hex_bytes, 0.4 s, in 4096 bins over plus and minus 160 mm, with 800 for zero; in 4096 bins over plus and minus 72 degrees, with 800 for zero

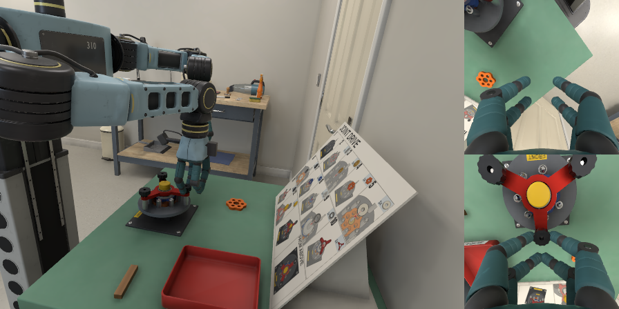R -69 306 583, 0 100 0, 24 0 97, 19, tips 18 -17 130, 19 18 130, -19 5 126, -19 -5 126. L -91 261 806, 0 100 0, -57 0 82, 33, tips 19 24 131, 19 -24 131, -19 -24 131, -19 24 131. Base. Camera 403, 3 34 94, 100 -9 0

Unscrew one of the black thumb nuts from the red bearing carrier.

81384A8017FF8015F6F6E7FE7BF82E80086885A80086E867800782861800800800800800800B53800800800800800800800800800800800800800800800
